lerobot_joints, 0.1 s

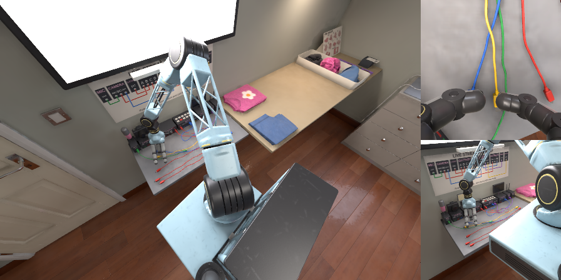R joints 32 59 34 108 -49 36 -110, 647 -34 70, -10 7 -99, -80 59 12, 12, tips 0 -19 158, 30 125 157, 0 16 160, -30 124 158. Torso joints 632. Base. Camera -9 151 993, 41 -42 -81, -72 -69 0
{"j1.pos": 31.7, "j2.pos": 59.1, "j3.pos": 34.2, "j4.pos": 108.0, "j5.pos": -49.0, "j6.pos": 35.7, "j7.pos": -109.9, "grip.pos": 8, "thumb_x.pos": 0.0, "thumb_y.pos": -18.7, "thumb_z.pos": 158.2, "index_x.pos": 30.3, "index_y.pos": 124.6, "index_z.pos": 156.9, "middle_x.pos": 0.0, "middle_y.pos": 16.2, "middle_z.pos": 159.8, "ring_x.pos": -30.3, "ring_y.pos": 123.8, "ring_z.pos": 157.8, "t1.pos": 631.7, "forward.pos": 0.0, "left.pos": 0.0, "turn_left.pos": 0.0}

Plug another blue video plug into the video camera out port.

{"j1.pos": 31.6, "j2.pos": 58.7, "j3.pos": 33.9, "j4.pos": 108.0, "j5.pos": -47.9, "j6.pos": 35.2, "j7.pos": -107.4, "grip.pos": 10, "thumb_x.pos": 0.0, "thumb_y.pos": -21.7, "thumb_z.pos": 157.2, "index_x.pos": 30.3, "index_y.pos": 125.1, "index_z.pos": 157.3, "middle_x.pos": 0.0, "middle_y.pos": 20.2, "middle_z.pos": 159.8, "ring_x.pos": -30.3, "ring_y.pos": 124.5, "ring_z.pos": 157.5, "t1.pos": 631.9, "forward.pos": 0.1, "left.pos": 0.0, "turn_left.pos": 0.0}
